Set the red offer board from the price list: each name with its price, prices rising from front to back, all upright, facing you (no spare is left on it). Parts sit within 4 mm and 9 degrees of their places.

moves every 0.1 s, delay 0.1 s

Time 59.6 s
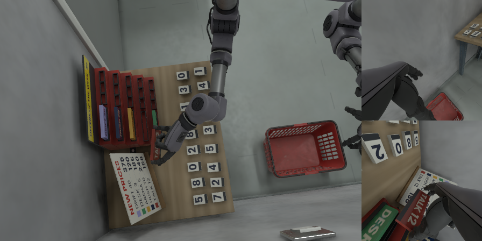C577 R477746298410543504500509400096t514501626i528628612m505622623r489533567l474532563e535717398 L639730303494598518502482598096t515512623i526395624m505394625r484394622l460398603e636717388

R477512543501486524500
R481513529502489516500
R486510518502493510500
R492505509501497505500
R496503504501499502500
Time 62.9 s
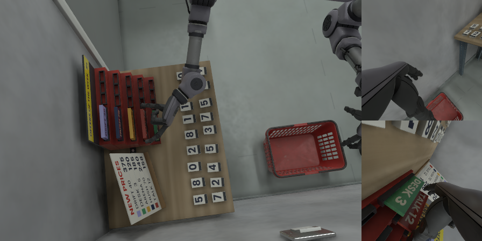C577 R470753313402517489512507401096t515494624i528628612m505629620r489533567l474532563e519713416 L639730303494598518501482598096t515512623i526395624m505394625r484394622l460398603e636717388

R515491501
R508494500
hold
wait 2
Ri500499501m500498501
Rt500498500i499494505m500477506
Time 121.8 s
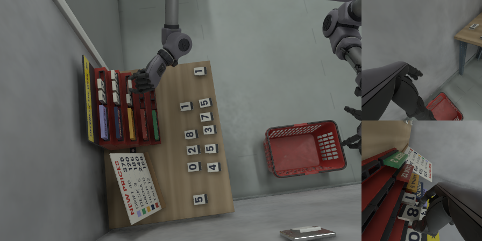C577 R457740341405525482511474404019t516521625i522566626m505544566r488542558l472540553e496691443 L639730303494598518501482598096t515512623i526395624m505394625r484394622l460398603e636717388

R499505501
R498504499504500498500
R497503496508500496500
R497502495508499494500
R497502497507499493500
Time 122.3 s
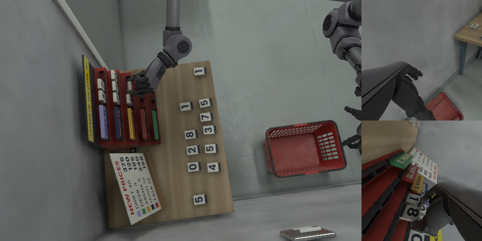C577 R457742340405529485510483402019t516521625i522566626m505544566r488542558l472540553e497693442 L639730303494598518501482598096t515512623i526395624m505394625r484394622l460398603e636717388

R497502498505500493500
R497502498503500494500
R499501498502500496500
R499500500
hold
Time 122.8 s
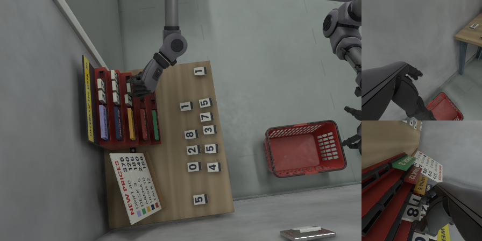C577 R455743339409539487510489401019t516521625i522566626m505544566r488542558l472540553e494691442 L639730303494598518501482598096t515512623i526395624m505394625r484394622l460398603e636717388

hold
R500501500t501505499i500495499r500500501
Rt500502500i500498500
Rt500499500i500501500r500500499
Rr500500499
R501500500t500499500i500501500
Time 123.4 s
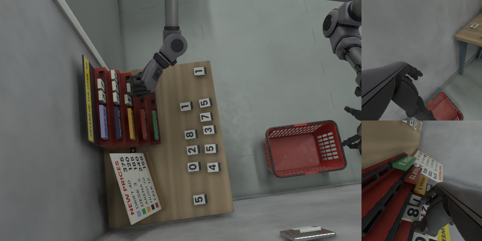C577 R456744339409539487510489401021t515520625i522567626m505544566r488542558l472540553e494691442 L639730303494598518501482598096t515512623i526395624m505394625r484394622l460398603e636717388

R503499501i500501500
R508497501t500497500i500503500
R514497501500501499500t500495500i501508500m500499502r500499503l500499502
R523501495500502490500i501508500m500499505r500499505l500499504
R532507489501504479500t500498500m500500506r500499506l500499505
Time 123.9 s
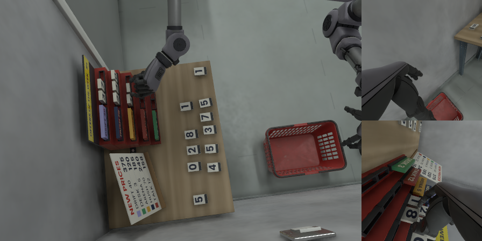C577 R459743339409540487509489401025t515517625i523570626m505544566r488542558l472539553e498692443 L639730303494598518501482598096t515512623i526395624m505394625r484394622l460398603e636717388

R541509487503507471500t500501500m500500505r500499505l500499504
R548510489504509466500m500500503l500499503
R552513491505506463500m500500502r500500502
R552516493505501462500
R549518494504497462500m500500501r500500501
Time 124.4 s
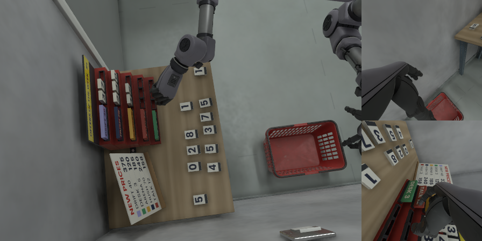C577 R482749335441580500492494400029t515516625i523576626m505543573r489540565l473538559e528704437 L640730303494598518501482598096t515512623i526395624m505394625r484394622l460398603e635717388

R546519495503495461500
R541522498503495461500
R536526501504496462500
R530528503504497466500
R525527503502497470500
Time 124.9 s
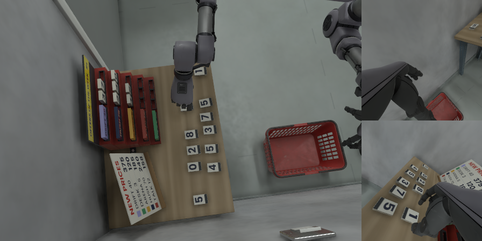C577 R508761333505600504500504400029t515516625i523576626m505543574r489540566l473538559e521705434 L639730303494598518501482598096t515512623i526395624m505394625r484394622l460398603e636717388

R519521502500497477500
R512514501499498486500
R507509501499499493500
R503505501499500497500
R500502501
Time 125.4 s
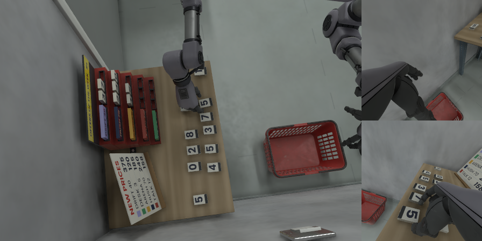C577 R520770333539592506506504400029t515516625i523576626m505543574r489540566l473538559e511704432 L639730303494598518501482598096t515512623i526395624m505394625r484394622l460398603e636717388

R499501500500500499500
hold
hold
R500506501t500502500i500497500
R501511501501500500500t500506500i500494500
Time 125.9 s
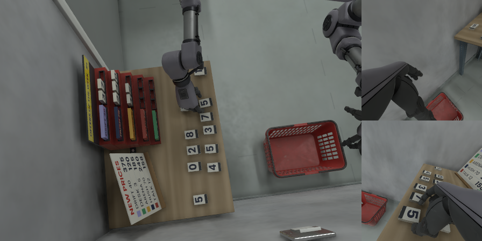C577 R520770333540591505506503400029t515516625i523576626m505543574r489540566l473538559e510704432 L639730303494598518501482598096t515512623i526395624m505394625r484394622l460398603e636717388

R501509501
R500504500t500506500i500494500
R499502500t500505500i500494500
Rt499506500i499494500
Rt499503499i500497499
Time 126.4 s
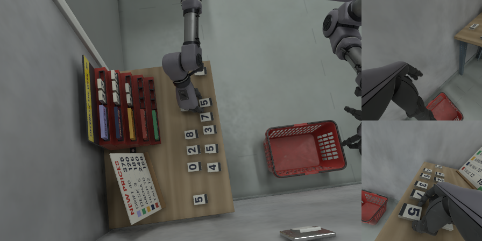C577 R520773334540591506506504400020t516521625i522568626m505543574r489540566l473538559e511705431 L639730303494598518501482598096t515512623i526395624m505394625r484394622l460398603e636717388

R500501500t499508498i499494498m500500499r500500499
R500494500t499513497i499490497m500500497r500500497l500500498
R498485500499500502500t500516496i499488496
R487479501499502511500t502512497i499489497m500500497r500500497l500500497
R476477503498505521500t503508499i499492498m500500497r500500497
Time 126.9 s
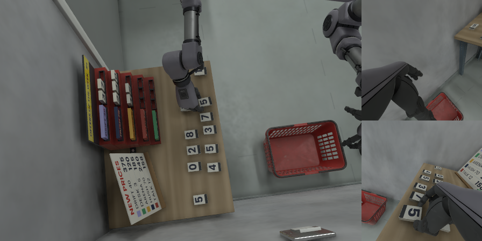C577 R519770334538592506506504400017t514524624i522567625m505544571r489540563l473538557e510704432 L639730303494598518501482598096t515512623i526395624m505394625r484394622l460398603e636717388

R470478504495507529500t503507499i499493498m500500497l500500498
R468480505493507533500t502508499i499491498m500500497r500500497l500500498
R466481510493506537500t502511498i499490498m500500497l500500498
R466483516495504538500t502512498i499489497m500500497r500501497l500501498
R465482522498501538500t502513497i499488496m500500497l500501498
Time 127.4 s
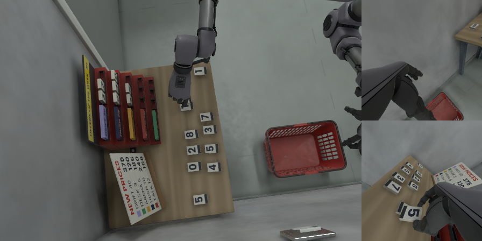C577 R500759337483598494495493400017t515523625i522567626m505544567r489540559l473538554e525702440 L639730303494598518501482598096t515512623i526395624m505394625r484394622l460398603e636717388

R463481526501498539500t503514497i499486496m500500497r500501498l500501498
R461480527502496540500m500501498r500501498
R460481524500496538500l500501499
R456483518495497537500t502514497m500501499r500501499l500501499
R453484512490498536500
